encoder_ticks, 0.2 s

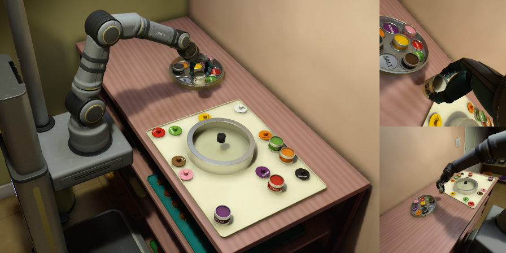R joints -10 12 -2 109 -13 23 19, 532 71 132, -1 0 -100, 100 0 -1, 43, tips 13 11 105, 18 66 106, 3 67 105. Torso joints 525. Base. Camera -244 -1098 1141, 40 62 -67, 86 -50 5
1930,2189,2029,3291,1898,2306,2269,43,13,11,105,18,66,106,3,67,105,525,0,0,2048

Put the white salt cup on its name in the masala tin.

1815,2243,2010,3232,1812,2326,2417,28,13,21,104,17,61,104,4,63,104,525,0,0,2048
